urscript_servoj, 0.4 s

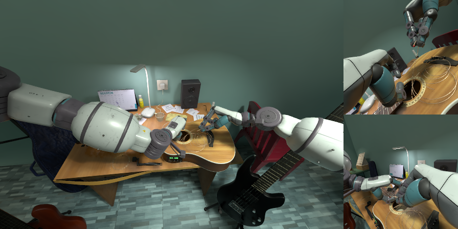R joints 56 72 -40 117 119 -29 -7, 624 -198 207, -8 74 -67, 88 37 31, 0, tips 21 50 154, 27 63 155, 9 56 78. L joints 123 26 -125 121 -4 -59 113, 679 -106 129, 43 -26 -87, -75 44 -50, 4, tips 24 -41 133, 27 -76 135, 9 -55 92. Torso joints 425. Base. Head -6 40. Camera 225 -8 637, 76 -8 -64, -10 -99 0
servoj([0.9733, 1.2479, -0.6938, 2.0374, 2.0818, -0.5018, -0.1283]) # right
rq_move(255) # right
set_thumb([0.021, 0.050, 0.154]) # right
set_index([0.027, 0.063, 0.155]) # right
set_middle([0.009, 0.056, 0.078]) # right
servoj([2.1496, 0.4617, -2.1803, 2.1046, -0.0689, -1.0269, 1.9667]) # left
rq_move(246) # left
set_thumb([0.024, -0.041, 0.133]) # left
set_index([0.027, -0.076, 0.135]) # left
set_middle([0.009, -0.055, 0.092]) # left
set_torso([0.425])
set_base([0.000, 0.000, 0.0000])
set_head([-0.1002, 0.7004])

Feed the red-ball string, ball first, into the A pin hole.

servoj([0.9856, 1.2190, -0.6567, 2.0416, 2.0088, -0.5836, -0.3515]) # right
set_thumb([0.023, 0.069, 0.148]) # right
set_index([0.028, 0.048, 0.149]) # right
set_middle([0.009, 0.055, 0.079]) # right
servoj([2.1500, 0.4620, -2.1800, 2.1057, -0.0689, -1.0278, 1.9667]) # left
rq_move(247) # left
set_thumb([0.024, -0.042, 0.134]) # left
set_index([0.026, -0.076, 0.135]) # left
set_base([0.000, 0.000, 0.0003])
set_head([-0.1013, 0.7004])
